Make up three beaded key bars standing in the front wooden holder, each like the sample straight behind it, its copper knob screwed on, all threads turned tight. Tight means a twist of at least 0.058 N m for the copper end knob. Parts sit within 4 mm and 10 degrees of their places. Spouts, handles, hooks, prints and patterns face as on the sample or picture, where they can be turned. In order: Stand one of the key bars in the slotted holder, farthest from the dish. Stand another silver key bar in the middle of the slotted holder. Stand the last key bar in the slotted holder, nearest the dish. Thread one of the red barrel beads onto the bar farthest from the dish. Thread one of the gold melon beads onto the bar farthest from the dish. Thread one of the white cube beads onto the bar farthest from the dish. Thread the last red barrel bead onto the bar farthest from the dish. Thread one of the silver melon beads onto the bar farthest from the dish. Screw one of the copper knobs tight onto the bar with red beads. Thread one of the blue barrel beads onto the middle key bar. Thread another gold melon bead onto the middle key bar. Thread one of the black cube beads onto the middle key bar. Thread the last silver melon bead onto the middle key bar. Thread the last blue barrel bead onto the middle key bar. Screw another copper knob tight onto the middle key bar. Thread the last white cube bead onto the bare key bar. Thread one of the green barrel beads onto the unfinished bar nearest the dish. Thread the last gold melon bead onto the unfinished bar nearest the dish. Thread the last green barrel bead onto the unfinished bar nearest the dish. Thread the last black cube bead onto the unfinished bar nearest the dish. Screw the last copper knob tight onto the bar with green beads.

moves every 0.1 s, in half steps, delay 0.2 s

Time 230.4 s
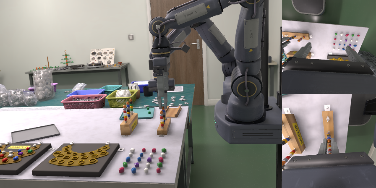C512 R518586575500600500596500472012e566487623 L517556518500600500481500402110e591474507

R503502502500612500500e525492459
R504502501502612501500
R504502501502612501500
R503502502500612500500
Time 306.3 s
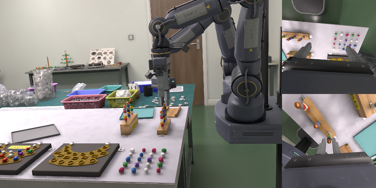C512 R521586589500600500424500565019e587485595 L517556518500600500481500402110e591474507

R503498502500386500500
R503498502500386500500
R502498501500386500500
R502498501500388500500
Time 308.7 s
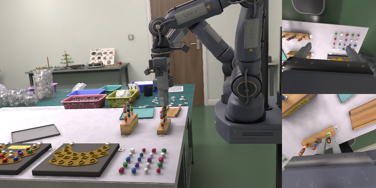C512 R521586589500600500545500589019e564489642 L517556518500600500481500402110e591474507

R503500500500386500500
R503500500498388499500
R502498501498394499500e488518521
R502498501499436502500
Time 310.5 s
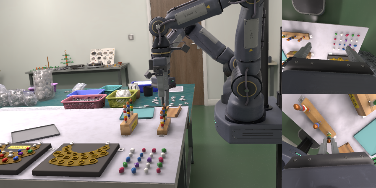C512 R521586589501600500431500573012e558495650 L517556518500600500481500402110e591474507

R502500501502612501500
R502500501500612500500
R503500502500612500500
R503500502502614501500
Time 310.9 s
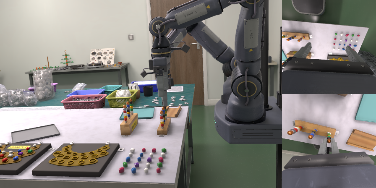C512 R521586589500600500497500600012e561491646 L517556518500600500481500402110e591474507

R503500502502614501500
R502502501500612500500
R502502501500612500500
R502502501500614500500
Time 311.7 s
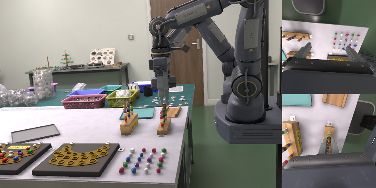C512 R521586589500600500600500493012e569484634 L517556518500600500481500402110e591474507

R502502501500612500500
R503502502500614500500
R503502502500614500500
R503502502500614500500e517496456
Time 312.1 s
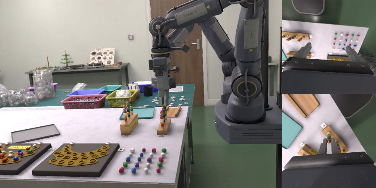C512 R521586589500600500562500422012e573482627 L517556518500600500481500402110e591474507

R502502501500612500500
R503502500500614500500
R503504500500614500500
R504504501500612500500
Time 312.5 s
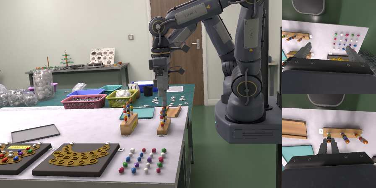C512 R521586589500600500484500401012e577481619 L517556518500600500481500402110e591474507

R503504502500612500500
R503504502500614500500
R503504502500614500500
R504504501500612500500
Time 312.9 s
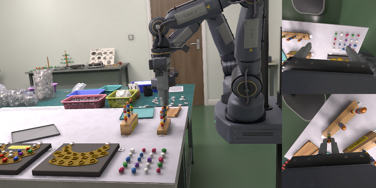C512 R521586589500600500416500446012e581481611 L517556518500600500481500402110e591474507

R503504500500612500500
R503504500500614500500
R503504502500604500500
R503504502500566500500
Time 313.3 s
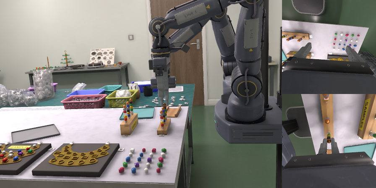C512 R521586589500600500404500527012e584483601 L517556518500600500481500402110e591474507

R504504501500526500500
hold
hold
R503504502500498500510
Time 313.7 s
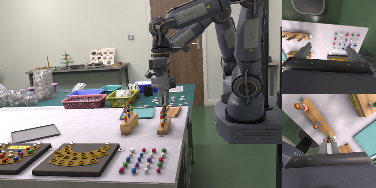C512 R521586589500600500429500570012e586485595 L517556518500600500481500402110e591474507

R503504502500498500507
hold
hold
hold
hold
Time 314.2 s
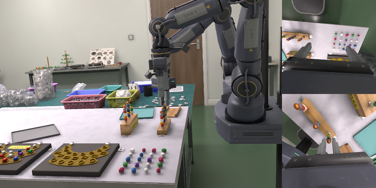C512 R521586589500600500429500570019e587485595 L517556518500600500481500402110e591474507

R503498500500492500500
R502498501500454500500
R502498501500412500500
R503498502500390500500e484488540
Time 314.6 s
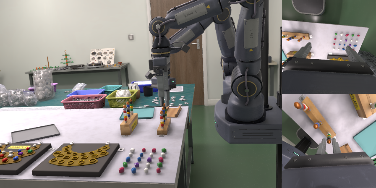C512 R521587589500600500425500566019e586485595 L517556518500600500481500402110e591474507

R503498502500386500500
R503500502500388500500
R502498501500386500500
R502498501500388500500
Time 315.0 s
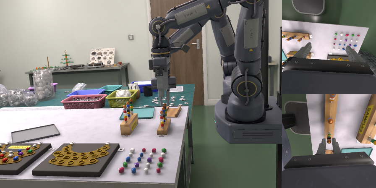C512 R521586589500600500400500492019e583482603 L517556518500600500481500402110e591474507

R502498501500388500500
R502500501500388500500
R502498501498388499500
R502498501500390500500
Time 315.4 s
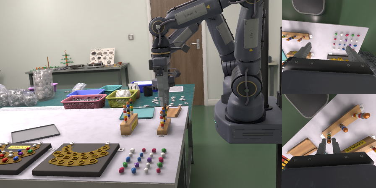C512 R521586589500600500440500420019e579481613 L517556518500600500481500402110e591474507

R503498502500386500500
R504500501500388500500
R503498502500386500500
R502498501500386500500
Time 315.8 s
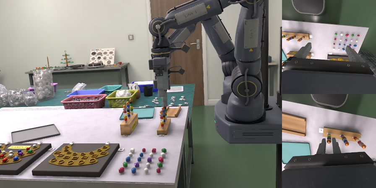C512 R521586589500600500517500401019e575481622 L517556518500600500481500402110e591474507

R502498501500386500500
R502498501500386500500e483508527
R503498502500386500500
R503500502500388500500
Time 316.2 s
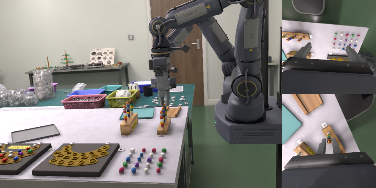C512 R521586589500600500585500447019e571483629 L517556518500600500481500402110e591474507

R502500501500388500500
R502498501500386500500
R503498500500390500500
R503498500500388500500
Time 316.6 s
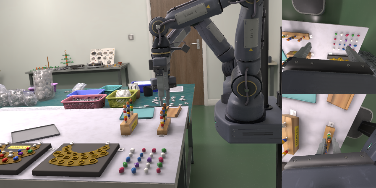C512 R521586589500600500596500527019e567485636 L517556518500600500481500402110e591474507

R502500501500388500500
R503500502500386500500
R503498502498386499500
R502498501498388499500
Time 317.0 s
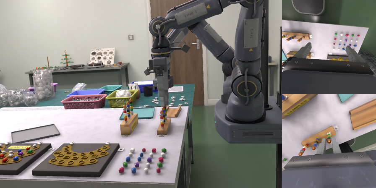C512 R521586589500600500545500590019e563489642 L517556518500600500481500402110e591474507

R502498501499388502500
R502498501499388502500
R502498501500394500500
R502500501500432500500
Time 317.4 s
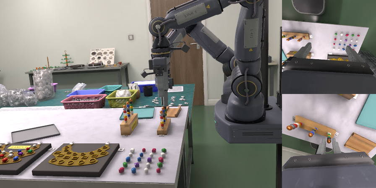C512 R521586589500600500464500593019e560493648 L517556518500600500481500402110e591474507

R502500501500474500500
hold
hold
R503498500500500500487
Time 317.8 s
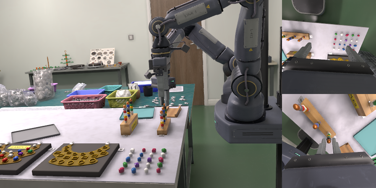C512 R521586589500600500430500571019e557496651 L517556518500600500481500402110e591474507

hold
hold
hold
R503500502500508500500
R503500502500546500500
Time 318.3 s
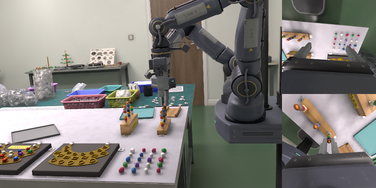C512 R521586589500600500430500571012e557496651 L517556518500600500481500402110e591474507

R503500502500588500500
R502500501500608500500
R502500501500614500500
R502500501500612500500
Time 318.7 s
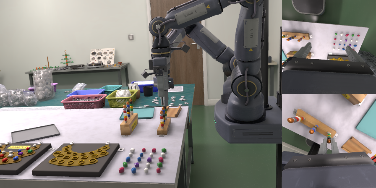C512 R521586589500600500467500594012e559494649 L517556518500600500481500402110e591474507

R502500501502612501500
R502500501502612501500
R503500502500614500500
R503500502500614500500e522482466
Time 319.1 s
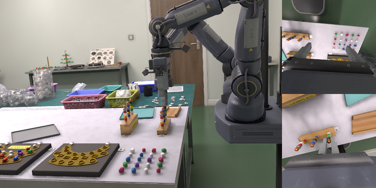C512 R521586589500600500547500589012e562490644 L517556518500600500481500402110e591474507

R502502501500614500500
R503502500500612500500
R502502501500612500500
R502502501500614500500
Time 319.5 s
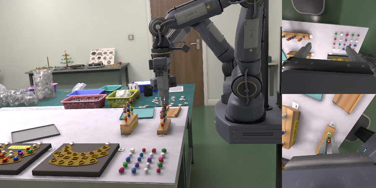C512 R521586589500600500597500524012e567486637 L517556518500600500481500402110e591474507

R502502501500614500500
R502502501500612500500
R503502502500612500500
R504502501500614500500
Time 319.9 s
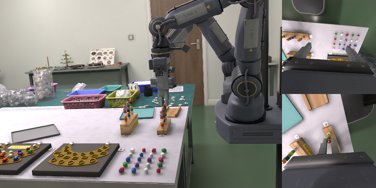C512 R521586589500600500583500445012e571483630 L517556518500600500481500402110e591474507

R503502500500614500500
R502502501500614500500
R502502501500614500500
R504502501500610500500
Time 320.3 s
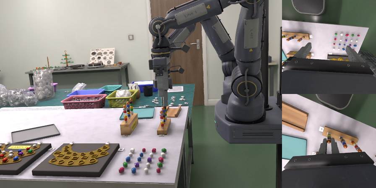C512 R521586589500600500514500401012e574481624 L517556518500600500481500402110e591474507

R504502501500612500500
R502502501500614500500e518502451
R502504501500614500500
R502504501500614500500
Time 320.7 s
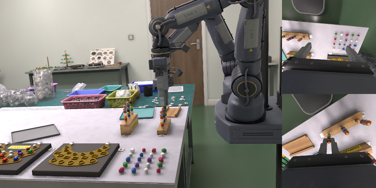C512 R521586589500600500437500422012e578481616 L517556518500600500481500402110e591474507

R504504501500610500500
R504504501500612500500
R504504501500612500500
R503504502500610500500
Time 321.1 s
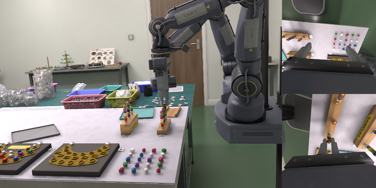C512 R521586589500600500400500496012e582482606 L517556518500600500481500402110e591474507

R503504502500604500500
R504504501500566500500
hold
hold
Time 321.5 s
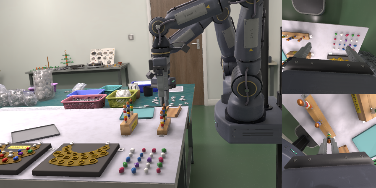C512 R520586589500600500425500567012e586485597 L517556518500600500481500402110e591474507

hold
R503504502500500500510
R503504502500500500507
hold
hold
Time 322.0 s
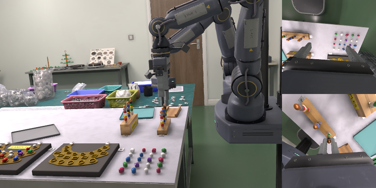C512 R520586589499600500429500570012e587485595 L517556518500600500481500402110e591474507

hold
hold
R504498501500474500500
R502498501500430500500
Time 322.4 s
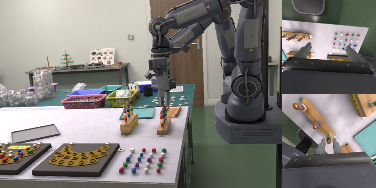C512 R521587589500600500429500570022e586485595 L517556518500600500481500402110e591474507

R502498501500398500500
R502498501500388500500
R503498502500388500500
R502498501500386500500
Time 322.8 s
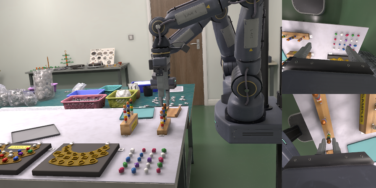C512 R521587589500600500403500524019e584483600 L517556518500600500481500402110e591474507

R502498501500388500500
R502498501500386500500
R503500502500388500500
R503498502500388500500
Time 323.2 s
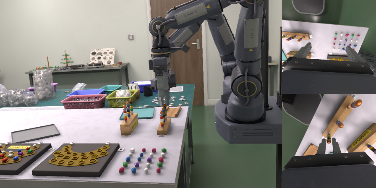C512 R521586589500600500417500444019e580481610 L517556518500600500481500402110e591474507

R503498502500386500500
R502498501500388500500e482504532
R503500500500388500500
R503498500500386500500
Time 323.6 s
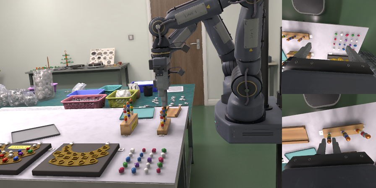C512 R521586589500600500486500401019e576481619 L517556518500600500481500402110e591474507

R503498502500386500500
R503498502500386500500
R502498501500390500500
R502498501500386500500
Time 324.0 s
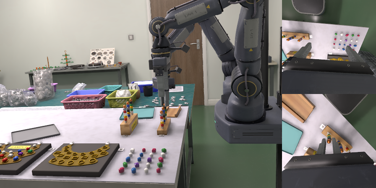C512 R521586589500600500564500423019e573482626 L517556518500600500481500402110e591474507

R502500501500388500500
R503500502500386500500
R502498501500388500500
R502498501500388500500
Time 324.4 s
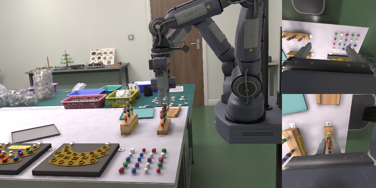C512 R521586589500600500600500496019e569484634 L517556518500600500481500402110e591474507

R502498501500386500500
R504500501500386500500
R504500501500388500500
R502498501500388500500
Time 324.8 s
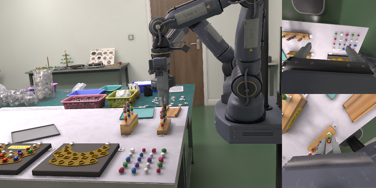C512 R521586589500600500570500572019e565488640 L517556518500600500481500402110e591474507

R500498503500388500500e486516522
R502498501498388499500
R504498501498386499500
R502498501499388502500
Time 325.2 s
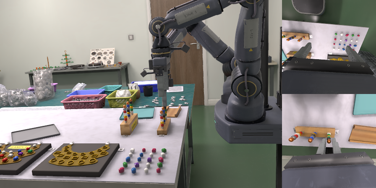C512 R521586589500600500494500600019e561491646 L517556518500600500481500402110e591474507

R502500501499414502500
R503500500500456500500
hold
hold
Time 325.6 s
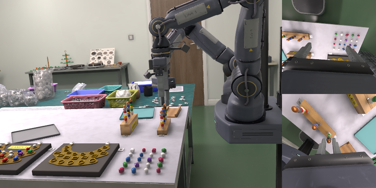C512 R521586589500600500431500573019e558495650 L517556518500600500481500402110e591474507

hold
R503498502500500500487
hold
hold
hold
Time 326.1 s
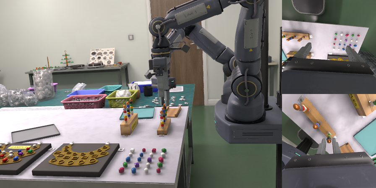C512 R521586589500600500430500571019e558496651 L517556518500600500481500402110e591474507

hold
hold
R502500501500526500500
R502500501500570500500
R502500501500600500500
